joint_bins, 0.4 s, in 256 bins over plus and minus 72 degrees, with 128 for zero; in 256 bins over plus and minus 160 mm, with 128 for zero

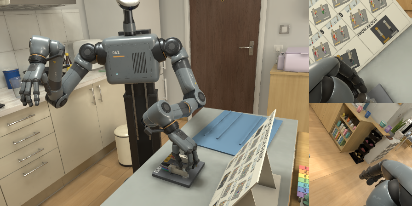R joints 19 38 9 138 41 -115 29, 480 -302 325, 0 1 -100, 100 0 0, 96, tips 17 -13 122, 29 106 123, 6 107 125, -18 107 121. L joints 21 24 -30 95 -6 -101 89, 582 251 66, 1 0 -100, -51 -86 -1, 14, tips 17 -32 123, 25 -63 124, 6 -63 124, -13 -40 63. Torso joints 706. Base. Camera 1338 241 596, -93 -10 -34, -8 99 -7

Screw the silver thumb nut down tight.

128 128 128 128 128 128 128 255 128 128 128 128 128 128 128 128 128 128 128 128 119 146 127 144 144 157 93 0 127 135 133 128 125 130 128 125 130 128 128 125 129 128 128 128
